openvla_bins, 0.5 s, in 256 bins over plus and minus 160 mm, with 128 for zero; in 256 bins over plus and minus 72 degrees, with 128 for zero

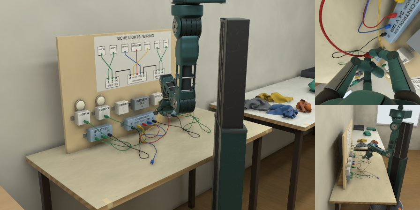R 52 58 1937, -4 54 84, -22 -82 52, 21, tips 0 29 105, 12 7 149, -12 7 149. Base. Camera 735, -1 -96 -28

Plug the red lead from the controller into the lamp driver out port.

73 104 138 132 81 110 11 128 128 128 128 128 128 128 128 128 128 128 128
